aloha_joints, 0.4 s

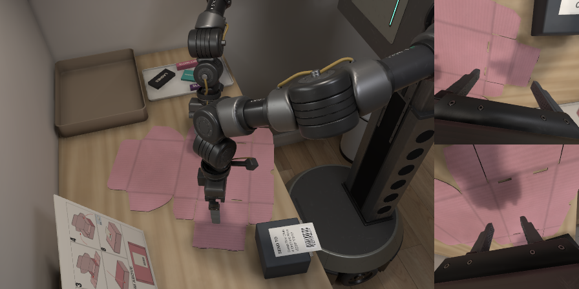R joints 78 8 -106 74 -51 -5 85, 573 3 886, 11 32 -94, -94 34 1, 57. L joints 91 18 -127 72 -56 12 128, 602 232 904, -1 0 -100, 34 94 0, 110. Torso joints 835. Camera 713 780 1770, -13 -64 -76, -97 24 -3
[1.595, 0.312, -2.211, 1.253, -0.975, 0.215, 2.226, 1.00, 1.368, 0.138, -1.844, 1.291, -0.882, -0.080, 1.477, 0.52, 0.835]

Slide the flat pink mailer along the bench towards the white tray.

[1.507, 0.260, -2.210, 1.161, -0.938, 0.189, 2.212, 1.00, 1.332, 0.128, -1.855, 1.247, -0.852, -0.085, 1.441, 0.38, 0.836]
